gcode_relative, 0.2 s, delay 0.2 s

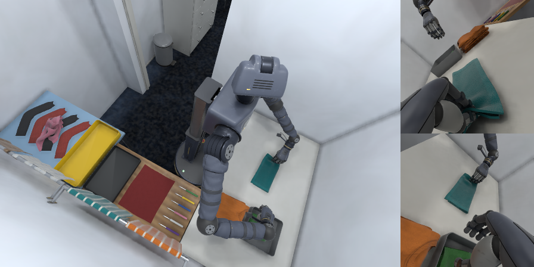R 488 -284 962, 7 -9 -99, 11 99 -8, 49, tips 15 15 124, 21 79 125, 4 78 125, -12 79 122, -28 81 109. L 494 154 813, 0 -25 -97, 0 97 -25, 0, tips 16 -37 124, 21 -50 126, 4 -46 125, -12 -47 121, -28 -49 109. Base. Camera 48 -497 2085, -10 38 -92, 85 51 12

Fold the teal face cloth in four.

T1 G91 G1 X0.0 Y0.0 Z0.0 A0.0 B0.0 C0.0 S48.9
T2 G91 G1 X-0.7 Y-5.8 Z11.9 A2.4 B0.0 C0.0 S0.0
